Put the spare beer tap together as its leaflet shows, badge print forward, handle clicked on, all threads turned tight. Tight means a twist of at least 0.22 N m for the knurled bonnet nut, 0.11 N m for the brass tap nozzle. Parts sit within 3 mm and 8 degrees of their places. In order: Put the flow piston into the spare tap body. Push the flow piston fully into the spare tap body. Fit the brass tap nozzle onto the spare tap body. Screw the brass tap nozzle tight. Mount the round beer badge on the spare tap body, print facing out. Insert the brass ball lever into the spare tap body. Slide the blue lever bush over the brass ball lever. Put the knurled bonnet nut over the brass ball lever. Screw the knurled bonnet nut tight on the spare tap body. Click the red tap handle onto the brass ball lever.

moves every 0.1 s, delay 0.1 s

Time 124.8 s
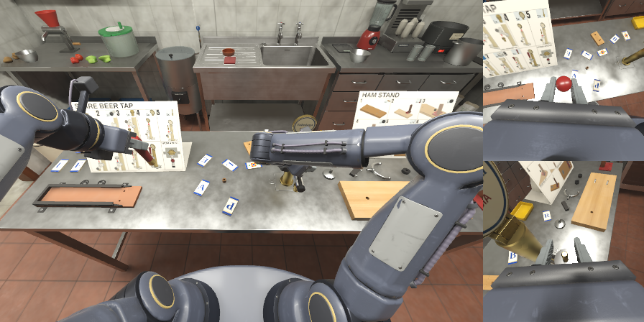C549 R561619347572561531540500408042e578547293 L438585333516579560597500474028e447537222 E500549

R475499492
R477499493
R487499497
R494499500
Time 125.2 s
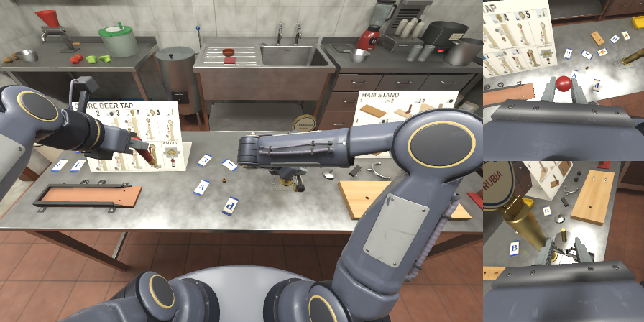C549 R553619344573561531540500408042e574548296 L438585333516579560597500475028e447537222 E500549

hold
hold
R499500495
R503500491
R512499495
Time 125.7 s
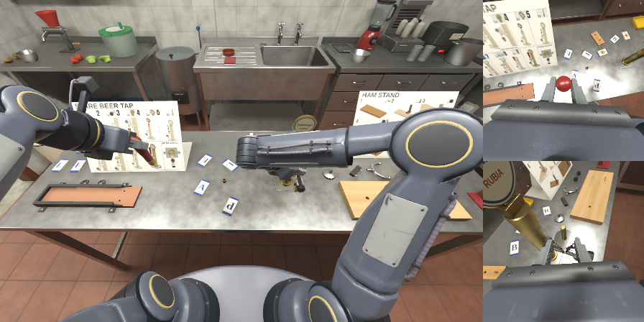C549 R553619343572561531540500408041e573548295 L438585333516579560597500475028e447537222 E500549

R520499503
R526500506
R524499506
R514499509e507503501
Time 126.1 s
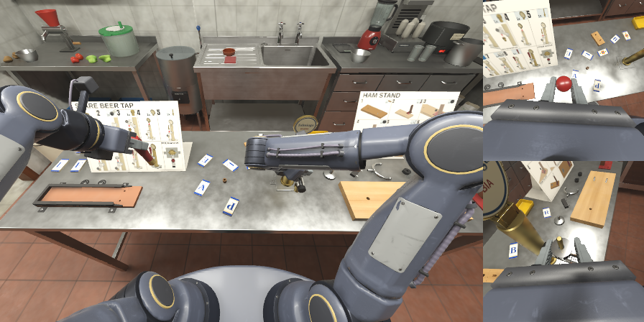C549 R560619344572562533541500409042e578546290 L438585333516579560597500474028e448537221 E500549

R503500509
R489500503
R481499495
R475499492
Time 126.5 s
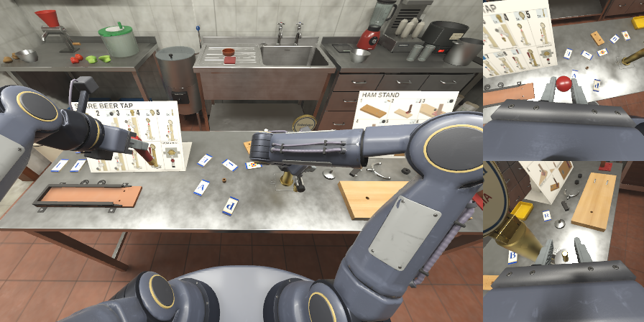C549 R560619347572561531540500408042e577547293 L438585333516579560597500474028e447537222 E500549

R476499491
R486499489
R498499488
R512499495
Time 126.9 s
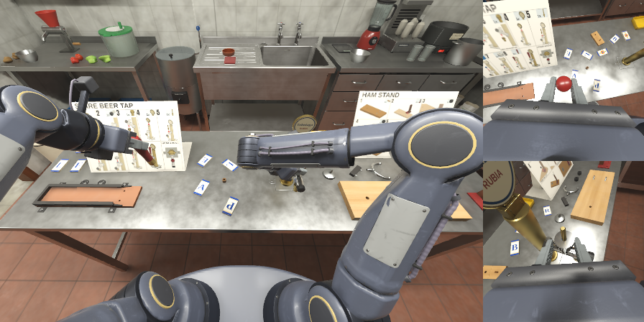C549 R553619342572561532540500409041e574547294 L438585333516579560597500475028e447537222 E500549

R520499503
R526500506
R524500506
R515500509e508503501
